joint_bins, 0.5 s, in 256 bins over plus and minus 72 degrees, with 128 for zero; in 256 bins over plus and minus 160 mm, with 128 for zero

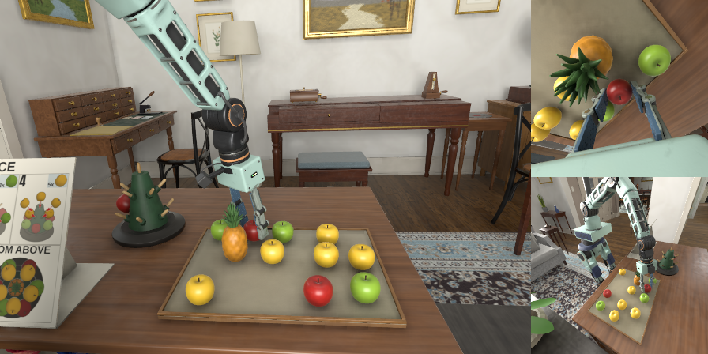R joints 11 59 -12 84 16 27 6, 615 -218 51, 18 -12 -98, 58 81 1, 50. Torso joints 422. Base. Camera -77 -361 417, 93 14 -33, 14 -99 -5

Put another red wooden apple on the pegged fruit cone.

124 116 129 137 120 131 109 78 127 128 128 128
